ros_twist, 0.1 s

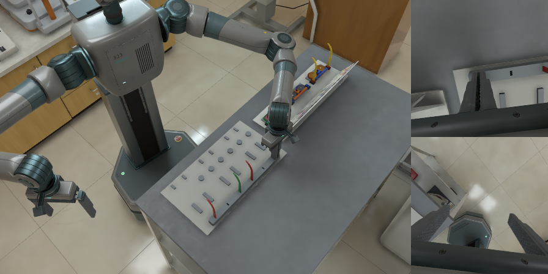R 503 -469 266, 0 1 -100, -64 -77 0, 128. L 652 273 48, 4 1 -100, 16 -99 -1, 4. Base. Camera 1180 -359 1316, -50 30 -81, 59 80 -7

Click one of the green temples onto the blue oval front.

right_twist: {linear: {x: 0.000, y: 0.000, z: 0.000}, angular: {x: 0.00, y: 0.00, z: 0.00}}
right_gripper: {position: 0.128}
left_twist: {linear: {x: 0.000, y: -0.001, z: 0.081}, angular: {x: 0.00, y: 0.00, z: 0.00}}
left_gripper: {position: 0.000}
cmd_vel: {linear: {x: 0.000, y: 0.000}, angular: {z: 0.00}}
